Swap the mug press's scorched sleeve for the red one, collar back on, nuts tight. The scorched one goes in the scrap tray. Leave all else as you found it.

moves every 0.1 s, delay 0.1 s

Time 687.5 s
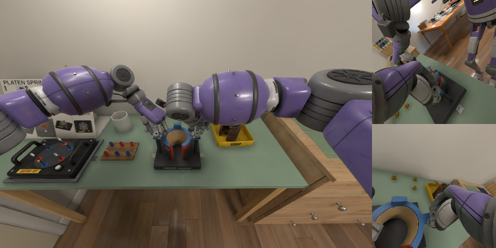C542 R511587335499600500550500587022t517527625i525564625m506565625r490543556e572527300 L471587334500600500402500519021t516471624i524435626m506436625r490458556e406536282 E500542

R501499498500447500500t499497500i500506500m500505500r500500501 L500499500500448500500t500505500i499496500m500495500r500500501
R500499500500450500500t499496500i499505500m500503500r500498505e541498481 L501499500501451500500i499495500m500495500r500501505
R500500500500453500500t499497500r500499505 L501500500501454500500m500497500r500503506
R500499500500456501500r500499505e530497482 L500499499500458499500r500502507
R500500500500456501500r500499506 L500500499500457499500i500500499r500501506
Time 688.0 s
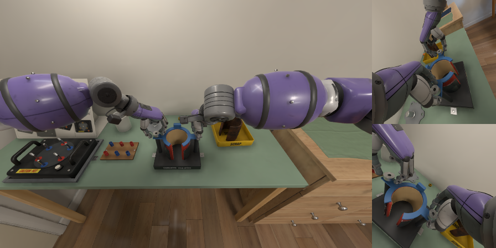C542 R511587335501600499465501594030t516524624i524570625m506569625r490541561e592526292 L471587334499600500422499437031t516476624i523430626m506430625r490460562e395531272 E500542

R500500500500457501500 L501500500500457499500
R500500500500459501500 L501500502500459499500
R500499501500459501500 L500499502501460500500t499500500
R500499501501461501500r500500501 L500499501501461500500
R500500501501459501500e494520505 L500500500500459500500
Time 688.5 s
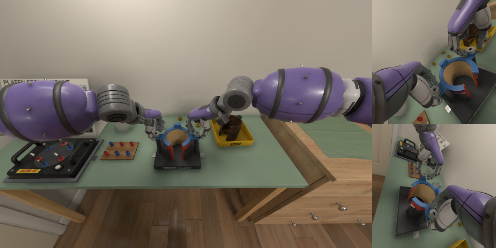C542 R511587335501600499410501544031t515524624i524570625m506569625r490540566e596527289 L471587334500600500486500401031t515476624i523430625m506430625r490460565e399532276 E500542

R500500500500455500500e486535509 L500501500500454500500
R500500500500452500500t500503500i500497500m500498500 L500500501500451501500t500497500i500501500m500502500
R500501500500447501500t500505500i500495500m500496500 L500500501499448501500t500495500i500503500m500504500e543504529
R499500500500449501500i500495500m500496500 L501501500499450500500m500504500e542500525
R499500499500467500500t500504500i500495500m500496500 L500500499500467501500t500496500i500503500m500505500
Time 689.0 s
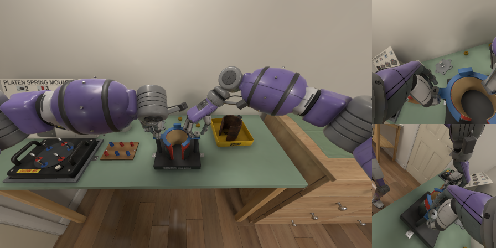C542 R511587335500600499410499457023t516528624i524566625m506566625r490540566e582539296 L471587334501600500569500428025t514473624i523432625m506434625r490460565e417533290 E500542

Rt499500500i500499500m500501500 Lt501501500i501503500m500504500
Rt500511497i499495498m500496498r500500499 Li501503501
R500500500500504499500t502525491i498488496m500489496r500500497 L500500500499504500500i500503500
R500500501500523499500t505537483i498482493m499483492 L500501501499523500500t501491498m500503499
R500500501501544500500t505537482r500500497 L500501500500543500500t502474492i498510497m500511496r500499498e466492481
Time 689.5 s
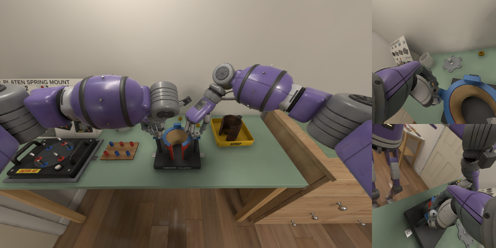C542 R511587335501600499409500460017t515531624i524563625m506563624r490540564e583539296 L471587334500600499567500426022t515474624i524437625m506437625r490460565e417533290 E500542

R500499500501551500500t504536483i497482493m499483493r500500497 L500500499500551500500t504461483i498516494m499518492r500500497
R499499500500548501500t503533485m500484493 L499499500500549499500t504461482i497518493m499518491
R499499500500546501500t503530487i496484494m500485494r500500497 L499499501500547499500t503465484i497518493r500500497e466497473
R500499500500545500500t502527489i497486495m500488495r500500497 L499499501500545499500t500470487i497515494m501515492r500500497
R500500501499543500500t501521492i498490497m500491496 L500499501500543499500t497475490i499512496m502511495
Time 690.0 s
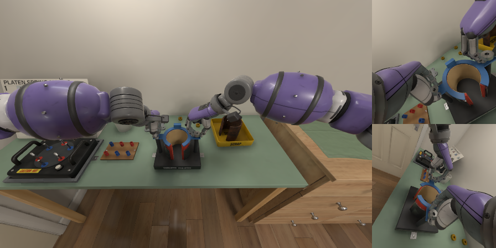C542 R511587335501600500411501545016t516532624i524562625m505563624r490540560e597533288 L471587334499600499485499401014t520468624i523437625m504441624r490460561e399530277 E500542

R500500501499541501500t501518494i499491497m501492497r500501497 L500499501500542499500t495481493i499509497m502508496r500500497
R500500501500543501500t501516495i499492498m501493498 L500499500500543500500t494484495i499507498m501507497e490495489
R500500501501542500500t500514496 L500500500500541500500t494488497i499505499m501506498r500499497
R501500501500541500500r500501499 L500500501500540499500t495491497i499505499m500506498
R501500501500542500500 L499500501500541499500t496491497m500506498
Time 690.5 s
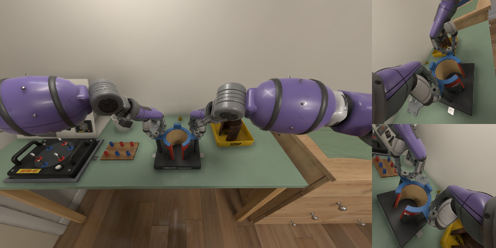C542 R511587335500600500467500594017t515531624i525563625m506564625r490541557e593534291 L471587334500600499421499439017t516470624i524436625m506438625r490459557e395530272 E500542

R501500501500543500500t500513496i498492498m500493497r500502499 L500500501501543500500t497492498i499504499m500505498r499499499
R501500501500549500500i498493498e461502520 L500500501500549500500t498491497i499506498m500507497
R501500501499553500500t500508498i499496499m500496499 L500500500500553500500t499494499i499503499m500504499r500499500
R501500500499556499500t500502500i500499500m500499500r500499500e452488518 L500500500500557500500t500499500i500501500m500501500r501501500
R501500499500547499500t500500499i500501500m500501500r500499501e459477513 L500499500500548500500t500501500i500499500m500499500
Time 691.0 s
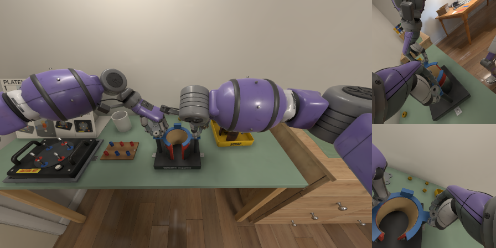C542 R511587335499600499555501584018t515530624i525563625m507564625r490543556e572533300 L471587334501600501403500525018t515470624i524435625m506438626r490458557e407536283 E500542

R502500499501526499500t500499500i500502500m500502500 L500500499499527500500t500502500i500499500m500498500
R501500499t500499500i500503500m500503500 L500500498t500502500i500498500m500497500
Rt500499500i500503500m500503500 Lt500502500i500498500m500497500
Rt500496500i500505500m500504500r500499503 L500500499500500501500t500505500i500496500m500493500r500500503
Ri499504500r500499505 Lt500504500m500495500r500501505
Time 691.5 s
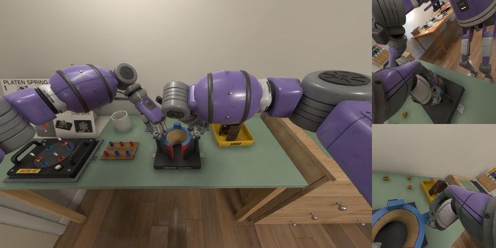C542 R511587335500600500572500569025t515527624i525567626m507568625r490542557e566530302 L471587334501600500412501547025t515473624i524432626m506434626r491459557e412537287 E500542

Rr500498506 L500500500r499500507
R500500500500491500500r500499506e506488498 L500500500500491500500m501499500r499501506
R500500501500470500500e520480494 L499500500500470501500
R500500500499453500500r500500503 L499500500500453501500r500500503
R500500499499448500500 L500500499500447500500
